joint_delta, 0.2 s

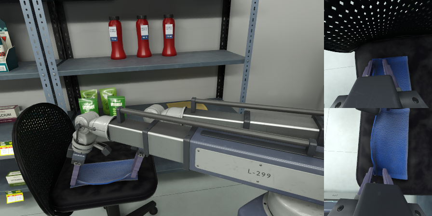R joints -61 152 155 10 -71 -29, 395 536 502, 1 36 -93, 100 -4 0, 28. L joints 56 93 99 -9 -70 34, 398 746 502, 7 36 -93, 100 -4 6, 28. Torso joints 235. Camera -247 513 1028, 91 -13 -40, -15 -99 -3

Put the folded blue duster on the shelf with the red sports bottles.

R501497497511512491524 L499496496492515504524
